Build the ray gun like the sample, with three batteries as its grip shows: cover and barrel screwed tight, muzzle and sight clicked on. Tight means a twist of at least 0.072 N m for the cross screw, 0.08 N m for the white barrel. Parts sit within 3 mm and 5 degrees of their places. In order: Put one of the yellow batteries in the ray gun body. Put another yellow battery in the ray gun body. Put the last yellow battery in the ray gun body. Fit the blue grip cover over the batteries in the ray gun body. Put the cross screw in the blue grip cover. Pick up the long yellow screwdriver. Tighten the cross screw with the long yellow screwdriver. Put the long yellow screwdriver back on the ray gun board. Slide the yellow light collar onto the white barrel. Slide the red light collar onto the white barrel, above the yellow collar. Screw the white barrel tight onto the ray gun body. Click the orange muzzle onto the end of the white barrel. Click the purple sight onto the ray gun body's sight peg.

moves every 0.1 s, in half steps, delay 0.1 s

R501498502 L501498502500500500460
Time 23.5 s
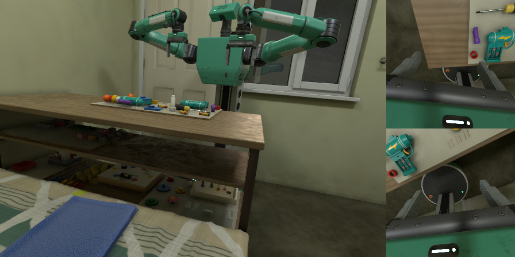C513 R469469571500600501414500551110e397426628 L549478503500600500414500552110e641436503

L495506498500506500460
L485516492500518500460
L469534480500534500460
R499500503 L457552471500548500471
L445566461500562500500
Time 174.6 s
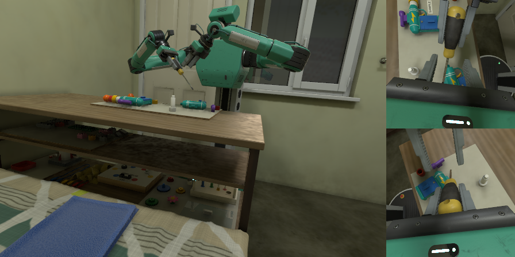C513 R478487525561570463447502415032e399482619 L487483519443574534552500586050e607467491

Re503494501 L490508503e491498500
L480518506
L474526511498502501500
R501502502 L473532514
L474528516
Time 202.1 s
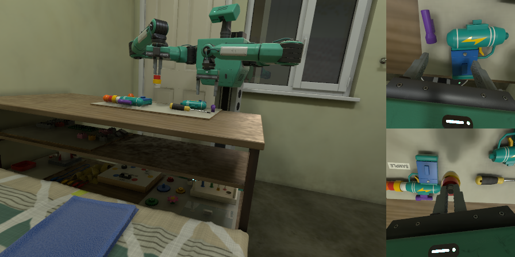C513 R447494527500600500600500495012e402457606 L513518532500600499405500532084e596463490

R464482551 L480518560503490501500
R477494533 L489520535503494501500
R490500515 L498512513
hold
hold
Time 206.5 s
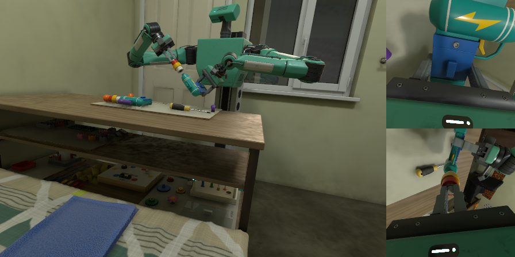C513 R471478529560571464578438508012e395472624 L505512530439571536439429536064e631478499

R509508500
R509508500502498499500
R509506500
R508506498
R508506498
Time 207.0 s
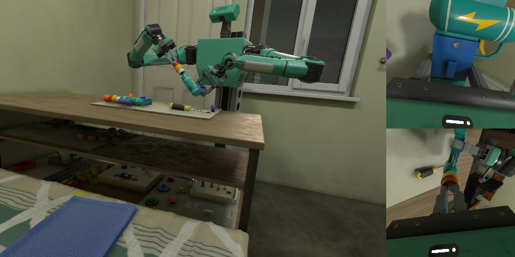C513 R473480528561571465578437508012e396473623 L505512530439571536439429536064e631478499

R506506499
R506504499
R508504498
R508504498
R508506498
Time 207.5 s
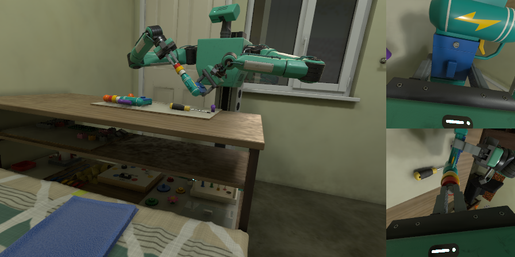C513 R475482527561571465578437508012e396474621 L505512530439571536439429536064e631478499

R506506499
R506504499
R499496503 L501496502
hold
hold
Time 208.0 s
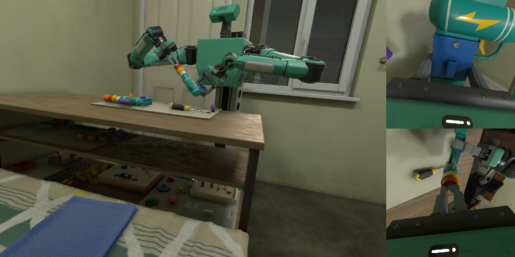C513 R475483527561571465578437508012e397474621 L505512530439571536439429536064e631478499

hold
R501498502
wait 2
R501498502
R503500501514518493500
R503500501540546477500
R501498502556568466500
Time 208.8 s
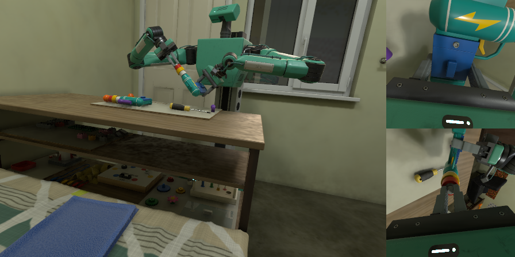C513 R475483527561571465572432488012e397474621 L505512530439571536439429536064e631478499

R501498502563576462500e496482502 L499496503
R501498502566576463500
R504498503566578463500
R504498503565576461500
R501500502565576461500e496482505
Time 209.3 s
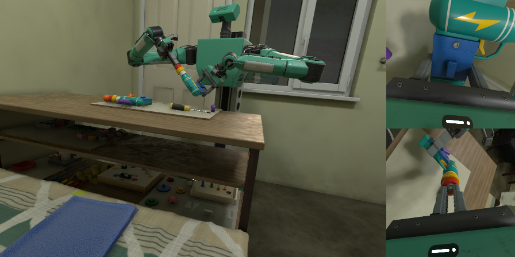C513 R475483527561571465513447416012e395469622 L505512530439571536439429536064e631478499

R501500502555566466500
R501498502540546477500
R503498501527532486500
R503498501521526489500
R503500501520526487500
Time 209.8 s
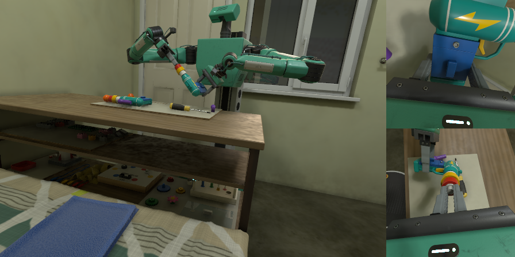C513 R475483527561571465467482407012e395466623 L505512530439570536439429536064e631478499

R501500502520526487500
R501498502531536481500
R503498501547556473500e499484498
R503498501559570466500
R503498501563576462500
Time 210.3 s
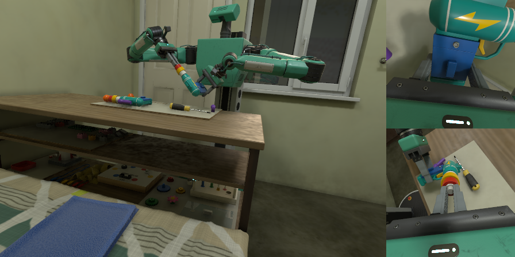C513 R475483527561571465432523430012e394463623 L505512530439570536439429536064e631478499

R501500502565578461500e497478504
R501498502565578461500
R501498502566576463500
R503498501566576463500
R503500501565578461500e498476501
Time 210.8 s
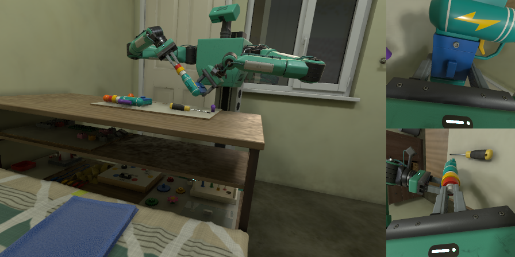C513 R475483527561571465428568514012e394457624 L505512530439571536439429536064e631478499

R501498502563576462500
R501498502565576461500
R501500502565578461500e502476499
R501498502565578461500
R501498502565576461500
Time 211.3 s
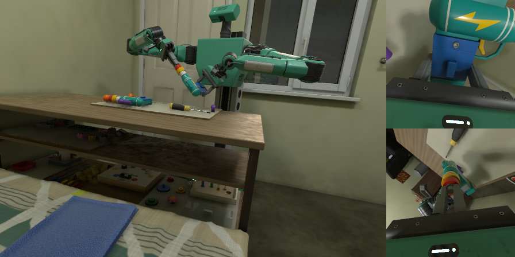C513 R475483527561571465489552585012e394450625 L505512530439571536439429536064e631478499

R503498501563576462500e504468498
R503498501566576463500
R503498501550560471500
R501498502524532485500
hold
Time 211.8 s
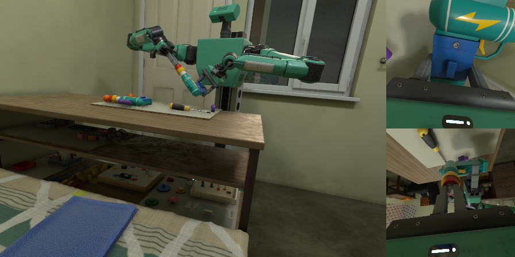C513 R475483527561571465547503588012e394444626 L505512530439571536439429536064e631478499

R501498502
R501498502500500500500
hold
hold
R501500502498500501511
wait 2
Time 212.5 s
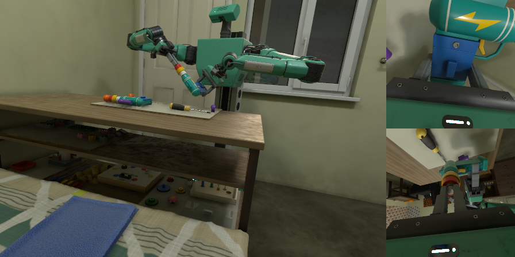C513 R475483527561571464548503588023e394444626 L505512530439571536439429536064e631478499

R501498502
R501498502486482507500
R501498502459452524500
R501498502439430535500
R502498504434424537500e501528493
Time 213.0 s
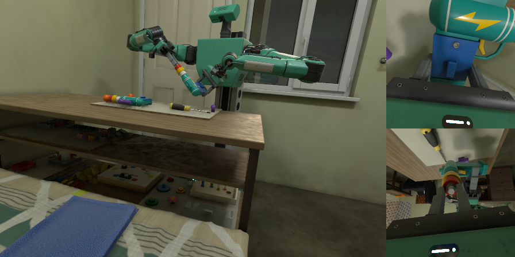C513 R475483526561571464525526593023e394448625 L505512530439571536439429536064e631478499

R501498502433422540500
R501498502431420541500
R501498502433420540500
R501498502432422538500e501528493
R501498502432422538500
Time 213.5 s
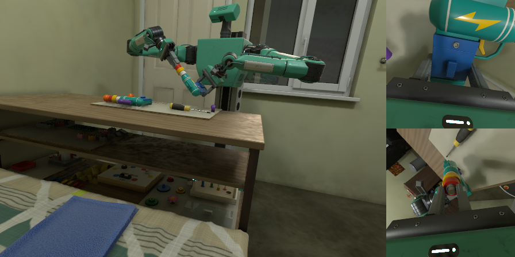C513 R475483526561571465449569552023e394455625 L505512530439571536439429536064e631478499

R502500504433420540500
R502498504433422540500e504524491
R501498502432422538500
R501498502432420538500
R501498502433422540500e503520494
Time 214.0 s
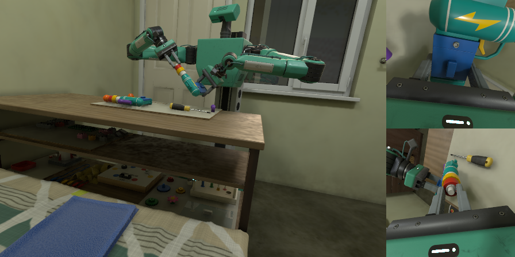C513 R475483527561571464422548460023e394462624 L505512530439571536439429536064e631478499

R501500502433422540500
R502498504430420539500
R502498504432422538500e504524495
R501498502433422540500
R501498502433422540500
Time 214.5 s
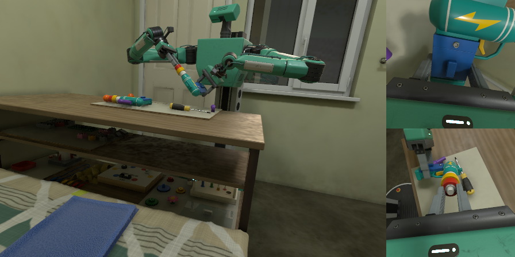C513 R475483527561571464468480407023e395467623 L505512530439571536439429536064e631478499

R501498502432422538500e505516493
R501500502432420538500
R501498502432422538500
R501498502432422538500
R501498502432422538500e504514495
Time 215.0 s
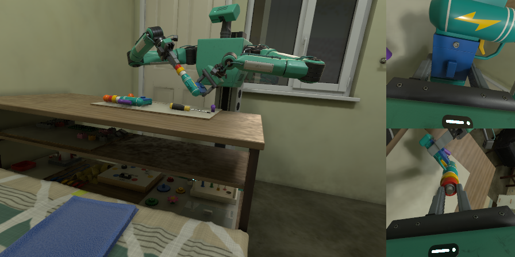C513 R475483526561571465546432443023e396473622 L505512530439571536439429536064e631478499

R501498502433422540500
R501498502433424540500
R502500504446440531500
R500498504472468515500
R499498503
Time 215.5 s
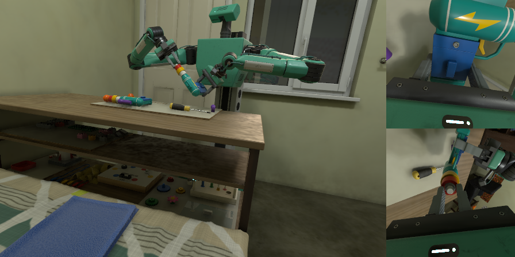C513 R475483527561571464579443521023e397476621 L505512530439571536439429536064e631478499

hold
R501498502500500500477
hold
hold
hold
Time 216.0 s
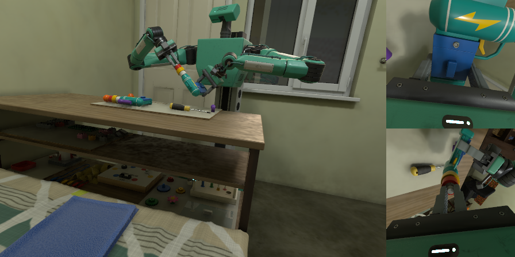C513 R475483527561571464579443523012e397476621 L505512530439571536439429536064e631478499

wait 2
R501500502527534483500
R501500502556566468500e496486502
R501498502568578462500
R503498501568578462500e496480500
R504498503567578460500
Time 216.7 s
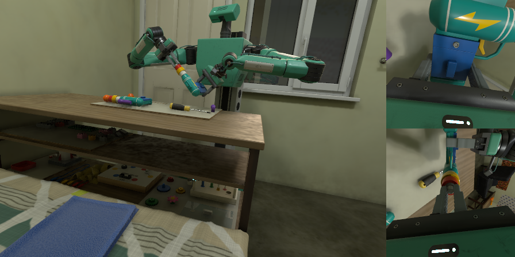C513 R475483526561571464561430464012e396472622 L505512530439571536439429536064e631478499

R502498504565578461500
R502498504567578460500e496480502
R503498501567578460500 L499498503500498500500
R503498501567578460500
R503498501567578460500 L501498502
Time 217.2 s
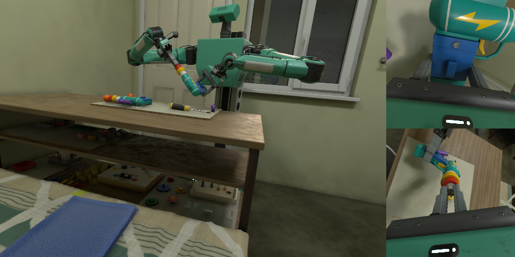C513 R475483526561571464489463408012e395467623 L505512530439570536439429536064e631478499

R501498502567578460500
R501498502567578460500e498480501
R501498502567580460500
R502496504568578462500
R501498502568578462500e499478498
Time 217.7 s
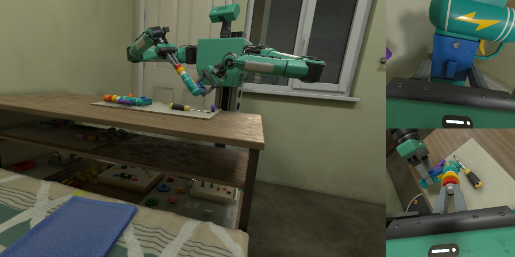C513 R475483527561571465428532439012e394462623 L505512530439570536439429536064e631478499

R501498502565578461500
R501498502567580460500
R501496502567580460500e498472501
R501496502567580460500
R501496502565578461500
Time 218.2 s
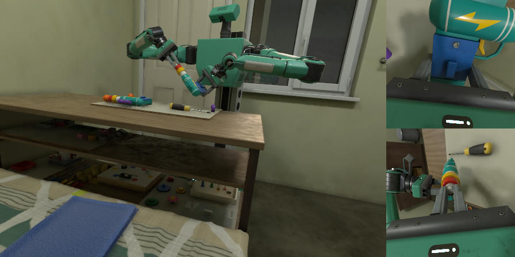C513 R475484527561571465434570528012e394455624 L505512530439571536439429535064e631478499

R501496502567580460500
R499498503567580460500e502474499
R498498501567580460500
R499498503567580460500
R501498502567580460500e503470501
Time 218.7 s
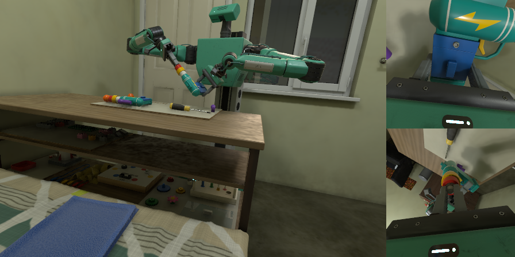C513 R476484526561571465504542591012e394449625 L505512530439571536439430536064e631477499

R501496502563574464500
R501496502540548477500
hold
R499498503502504499500
hold
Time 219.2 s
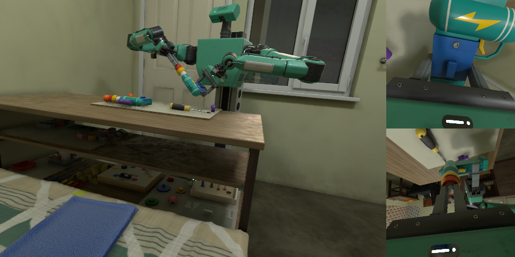C513 R476483526561571465548503588012e394444625 L505512530439571536439429536064e631478499

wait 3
R499498503
hold
hold
R499498503498500501511
hold
R499498503500500500500
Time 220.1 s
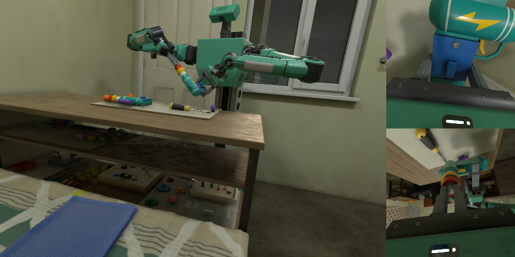C513 R475483527561571464548503588023e394444626 L505512530439571536439429536064e631478499

hold
R501498502487482509500
R501498502459452524500
R501498502439430535500e498528496
R502500504434424537500
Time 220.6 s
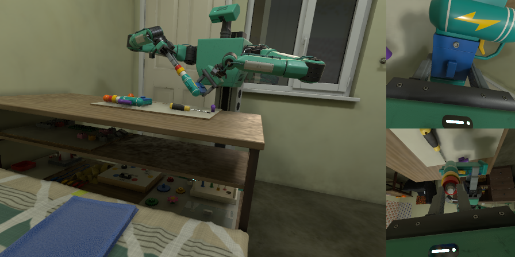C513 R475483526561571464525525593023e394448625 L505512530439571536439429536064e631478499

R502498504434424537500
R501498502435422539500
R501498502433422540500e500526496
R501498502432422538500
R501498502432422538500
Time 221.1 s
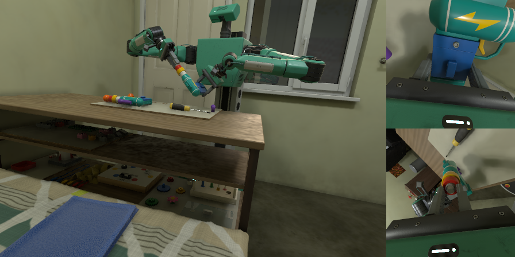C513 R475483527561571464451569553023e394455625 L505512530439571536439429536064e631477499

R501500502435424539500
R501498502435424539500e504520491
R501498502433422540500
R501498502432422538500
R502498504432422538500e503522496
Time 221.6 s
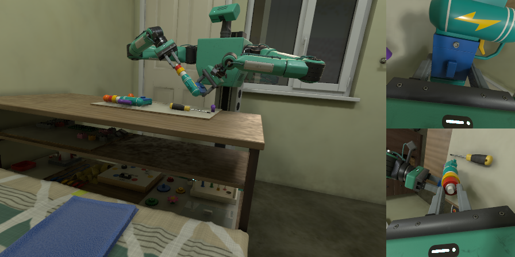C513 R475483526561571464421550464023e394462624 L505512530439571536439429536064e631478499

R501498502435422539500
R501498502435422539500
R503500501448440530500
R502500504473470514500
hold
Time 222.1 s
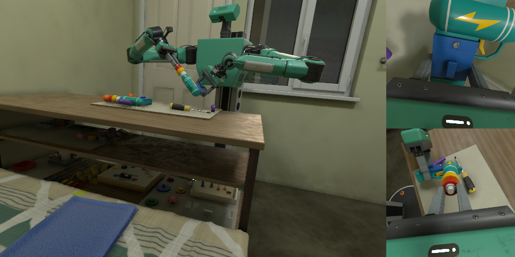C513 R475484526561571465456494411023e395467623 L505512530439571536439429536064e631478499

hold
R501498502500502500477
hold
R501498502
hold
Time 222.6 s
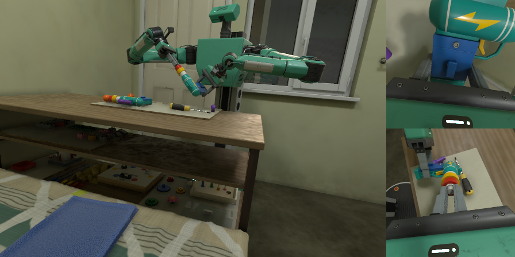C513 R475484527561571464456493410012e395467623 L505512530439571536439429536064e631478499

hold
hold
R501498502523528488500
R501498502547556473500e499480498
R501498502557568467500
R501498502557568467500
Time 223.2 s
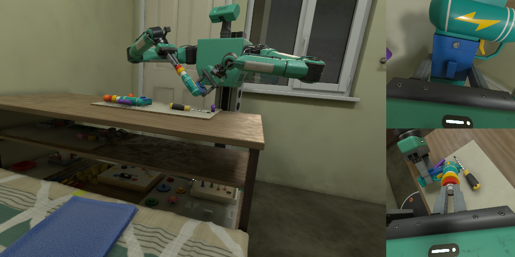C513 R475484526561571464432524431012e394464623 L505512530439571536439429536064e631478499

R501498502557568467500
R501498502558568465500e497480504
R501498502558568465500
R502498504559568466500
R502498504557568467500
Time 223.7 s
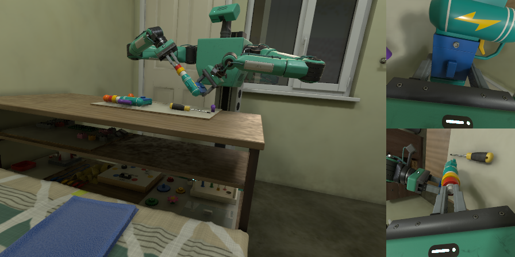C513 R475484526561571465426567505012e394458624 L505512530439571536439429536064e631478499

R501498502557566467500e498480501
R501498502549558472500
R501498502540546477500
R501498502534542479500
R499498503533538480500
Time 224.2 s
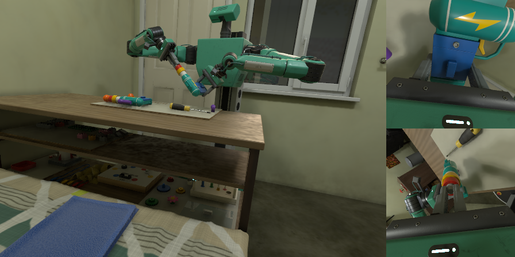C513 R475484526561571464460566564012e394454625 L505512530439571536439429536064e631478499

R501498502526530484500e500490500
R501498502500500500500
hold
hold
hold
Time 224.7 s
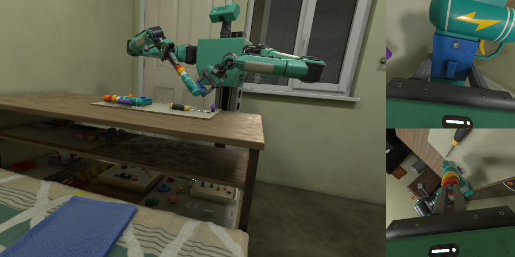C513 R475484526561571464468563570012e394453625 L505512530439571535439429536064e631478499

L502496504500502500500
hold
R501498502507510496500
R501498502521526489500 L501498502
R501498502523528488500
hold
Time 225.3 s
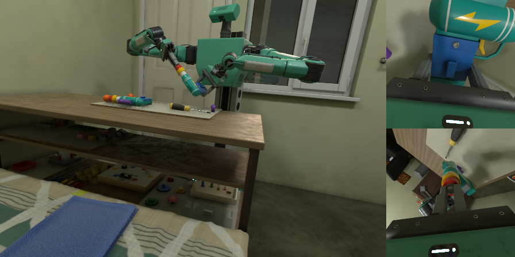C513 R475484526560571464480556580012e394452625 L505512530439570537439429535064e631478499

R501498502503504496500
hold
R501498502502502499516
hold
R501498502500500500500
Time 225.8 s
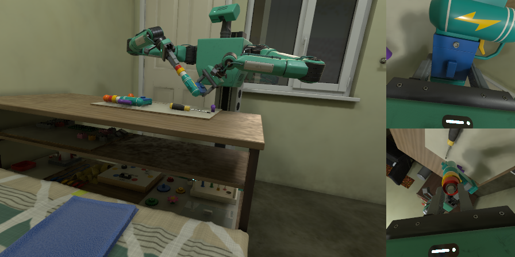C513 R475484526560571465483555582028e394452625 L505512530439571536439429536064e631478499

R492490506
R482478514500500500525
R462486527494486510500
R438512542486464525500
R421536551481448537500
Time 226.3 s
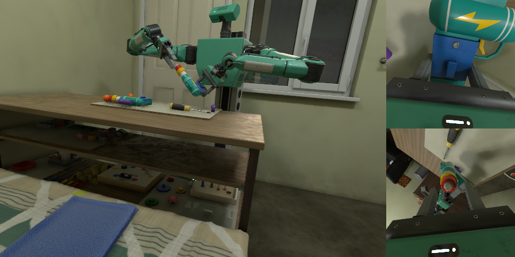C513 R467483531558575468469557576053e392452630 L505512530439571536439429536064e631478499

R412552556478436543500e491512539
R407558556477432546500e489510544
R406558554476432549500e491510543
R407556556477432546500e493508547
R407558556482430543500e493508547
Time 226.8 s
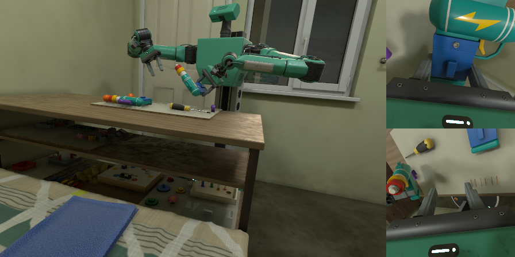C513 R443497546539590480414544528053e390455643 L505512530439571536439429536064e631478499

R407556556488424541500
R409554555495422537500
R409554555500422534500
R407554556502422533500
R413552553502424533500e499502532
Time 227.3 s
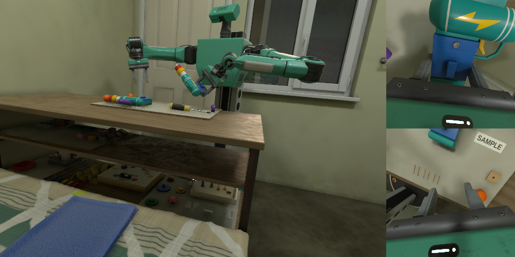C513 R418513561517598495410513459053e389458654 L505512530439571536439429536064e631478499

R419550548501430531500
R437544538501444524500
R462536522501466515500
R481522510500482509500
hold
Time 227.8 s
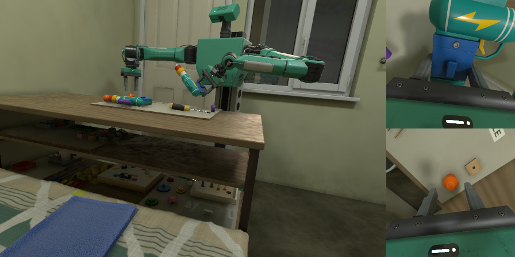C513 R404524569500600500434500425053e389459660 L505512530440571536439430536064e631478499

R501498502
hold
hold
R503498501
hold
R504498500
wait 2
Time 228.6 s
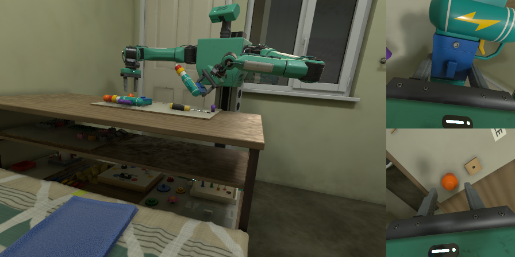C513 R404524569499600500434499425053e389459660 L505512530440571536439430536064e631478499

R503500501
R503512501
R504526503
R502534504502500499500
R502538504
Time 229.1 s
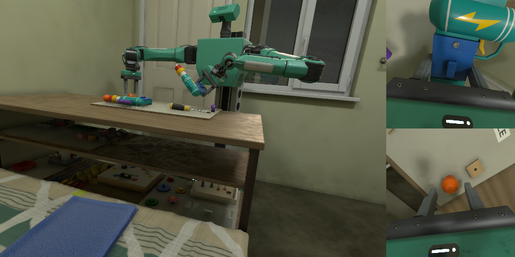C513 R404529569500600500434500425053e389461660 L505512530439571536439430536064e631478499

R501536502
R501528502498500501460
R500514500498500501460
R503504501500500500460
R501500502500500500490
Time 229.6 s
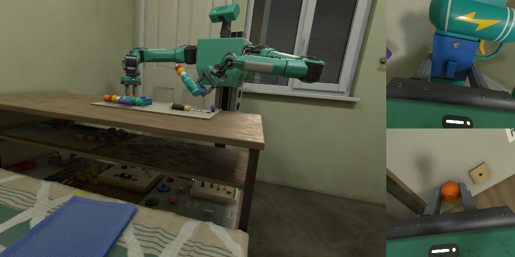C513 R404535569500600500434500425035e389463659 L505512530439571536439429536064e631478499

R503498501500500500490
R506484499499494498490
R516466492496484497500
R533446480488466495500e498482501
R554434469482446491500e498480496
R566428463477434487500e500486487
